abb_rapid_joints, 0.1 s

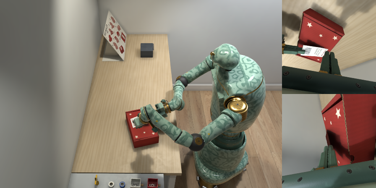R joints 65 -1 -73 93 10 -88 2, 606 122 109, 92 25 -31, -30 -8 -95, 0. L joints 92 41 -55 76 121 -115 11, 651 255 184, 22 -31 -93, 86 52 3, 2. Torso joints 208. Base. Camera 612 1192 1389, 2 -71 -71, -100 -2 -2
T_ROB_R: MoveAbsJ [64.7,-1.2,-72.8,92.9,9.6,-87.5,2.4], vmax, fine, tool0;
T_ROB_R: g_MoveTo 0.1;
T_ROB_L: MoveAbsJ [92.2,40.6,-54.6,76.5,120.8,-114.7,10.6], vmax, fine, tool0;
T_ROB_L: g_MoveTo 2.0;
Set_torso [208.3];
Set_base [0.0,0.0,0.0];

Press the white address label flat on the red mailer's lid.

T_ROB_R: MoveAbsJ [64.4,-0.2,-74.7,92.8,8.7,-86.4,3.9], vmax, fine, tool0;
T_ROB_R: g_MoveTo 1.0;
T_ROB_L: MoveAbsJ [90.9,32.8,-54.1,71.7,115.3,-111.0,4.3], vmax, fine, tool0;
T_ROB_L: g_MoveTo 6.0;
Set_base [-0.1,0.2,0.0];
